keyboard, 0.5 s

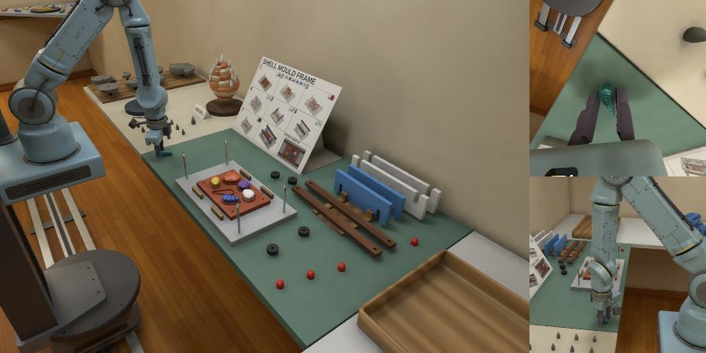R -364 636 1155, -1 100 1, 4 -1 100, 26. Base. Camera 657, 0 55 84, 100 0 0

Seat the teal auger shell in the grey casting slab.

> s1 x26
